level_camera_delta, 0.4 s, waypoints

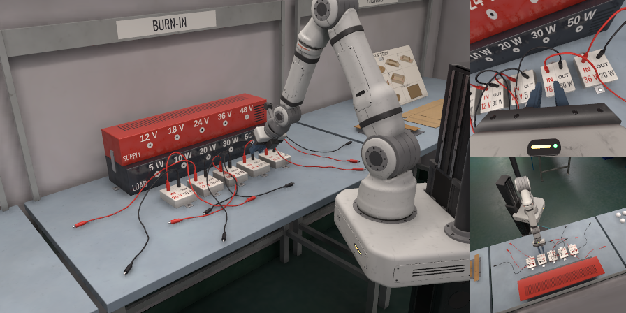R 56 604 1485, -43 74 52, 85 14 50, 23. Base. Camera 708, -1 39 92, 100 4 0

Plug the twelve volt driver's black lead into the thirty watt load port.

R526469465467542513500 B501500500
